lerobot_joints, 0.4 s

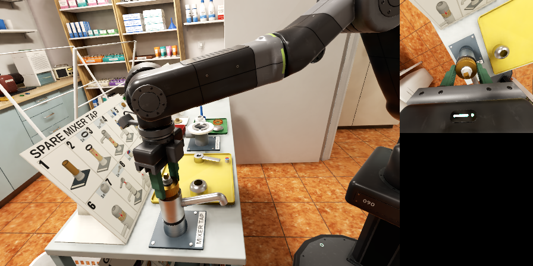R joints 27 56 43 0 81 -142, 639 -364 1006, 0 0 -100, -90 -43 0, 49. Torso joints 478. Camera 793 -28 1308, -55 -71 -45, -77 64 -8
{"j1.pos": 26.7, "j2.pos": 56.4, "j3.pos": 42.8, "j4.pos": 0.0, "j5.pos": 80.7, "j6.pos": -142.4, "grip.pos": 44, "t1.pos": 478.2}

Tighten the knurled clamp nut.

{"j1.pos": 26.7, "j2.pos": 56.5, "j3.pos": 42.7, "j4.pos": 0.1, "j5.pos": 80.8, "j6.pos": -93.5, "grip.pos": 35, "t1.pos": 478.2}
